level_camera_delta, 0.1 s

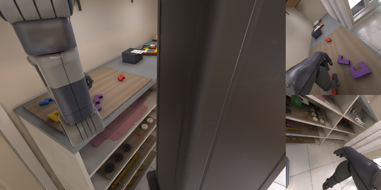R 336 702 533, 0 100 -1, -23 1 97, 96, tips 15 -12 123, 21 106 124, 4 106 125, -13 107 122, -28 104 102. L -284 394 617, 0 100 0, -48 0 -88, 17, tips 17 -25 106, 17 -69 108, 7 -44 74, -10 -40 66, -22 -39 60. Base. Camera 1327, -2 56 83, 100 4 0

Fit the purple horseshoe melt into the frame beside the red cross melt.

R500500500t500500500 L527512465500507500500t500500500i500500500m500500500r500500500l500500500 B500500500
